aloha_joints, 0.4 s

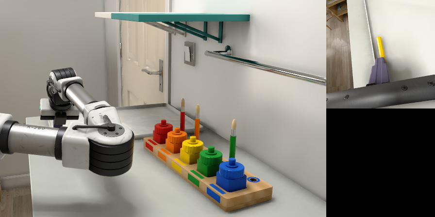R joints 31 82 -80 134 -93 66 16, 503 331 33, -7 60 -80, 100 -1 -10, 0. Torso joints 592. Base. Camera 414 -840 402, 35 90 -26, 93 -36 1
[0.534, 1.437, -1.392, 2.345, -1.615, 1.147, 0.279, 0.00, 0.592, 0.000, 0.000, 0.000]

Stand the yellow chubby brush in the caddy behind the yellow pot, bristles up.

[0.537, 1.441, -1.383, 2.314, -1.594, 1.153, 0.242, 0.00, 0.592, 0.000, 0.000, 0.000]
